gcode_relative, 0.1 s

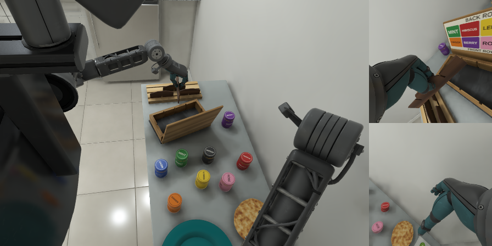R 630 -19 484, 5 9 -99, 97 25 7, 96, tips 15 -12 123, 21 106 124, 4 106 125, -13 107 122. L 417 576 172, 5 8 -100, -99 11 -4, 0, tips 15 -39 124, 24 -52 125, 6 -53 125, -10 -43 56. Base. Camera 254 -237 943, 16 60 -79, 98 -15 8

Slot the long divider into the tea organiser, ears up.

T2 G91 G1 X-1.8 Y-7.2 Z-1.4 A0.7 B-0.5 C-3.9 S0.0
